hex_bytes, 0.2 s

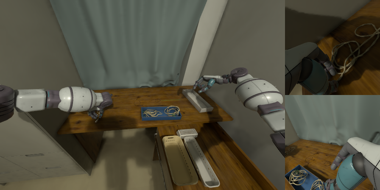R 436 397 639, -66 72 -22, -40 -9 91, 16, tips 21 33 153, 23 84 155, 9 54 93. L -386 631 567, -4 100 2, 100 5 -9, 13, tips 22 -43 151, 29 -78 153, 6 -76 154. Base. Head 0 35. Camera 752, 0 58 82, 100 0 0

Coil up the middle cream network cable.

800800800800800800DD38008008008008008008008008008007FB7DB800800800D5580181E80E8007EA8088007F080E800800800800800
